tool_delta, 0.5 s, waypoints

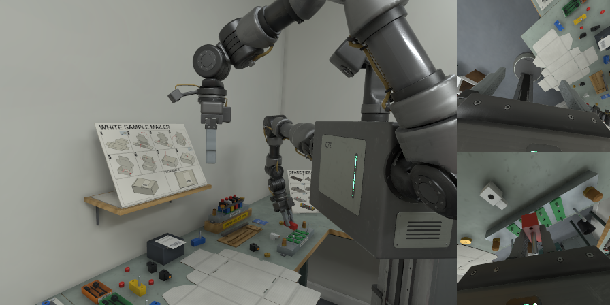R 328 511 1310, 33 91 -25, 77 -11 63, 25. L -41 83 630, 0 100 0, -8 0 100, 110. Camera 605, 0 12 99, 100 -3 0

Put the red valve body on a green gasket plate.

R482530529497489467495 L500500500500500499500
